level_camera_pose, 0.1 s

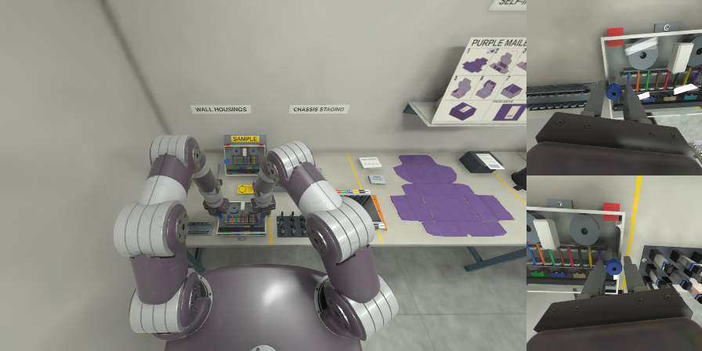R 1 783 393, 1 100 0, 97 -1 24, 34. L -191 784 392, 1 100 -1, 97 -1 -24, 34. Base. Head 0 52. Camera 846, 0 78 62, 100 0 0
R500696348501600500597499524034 L452696348501600499597499476034 B500500500 E500500

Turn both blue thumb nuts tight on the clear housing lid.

R500696348501600500597499525034
